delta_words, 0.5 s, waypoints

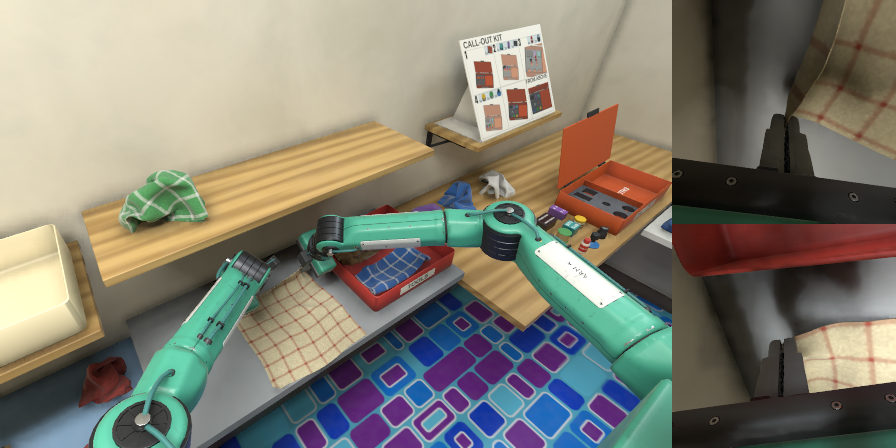R -90 717 738, -36 85 38, 50 52 -69, 2. L -268 718 608, -40 85 33, 51 51 -69, 2. Base. Camera 1605, 0 61 79, 100 1 0

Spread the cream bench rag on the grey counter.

R right 27 up 25 near 37 tipaway 9 tipleft 7 close 2 L right 27 up 24 near 37 tipaway 9 tipleft 6 open 1 B500500500
